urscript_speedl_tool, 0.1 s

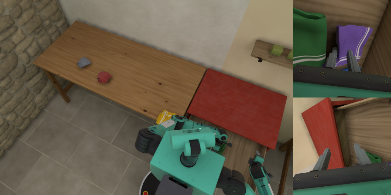R 695 1499 420, 35 65 68, -30 76 -58, 60. L 462 1718 500, -24 85 -46, -40 -52 -75, 24. Base. Camera 2385, -3 85 52, 100 4 0

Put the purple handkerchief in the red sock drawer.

speedl(in_tool([0.000, 0.000, 0.000, 0.00, 0.00, 0.00]), a=5) # right
rq_move(116) # right
speedl(in_tool([0.000, -0.025, -0.032, 0.00, 0.00, 0.00]), a=5) # left
rq_move(199) # left
set_base([0.000, 0.000, 0.00])
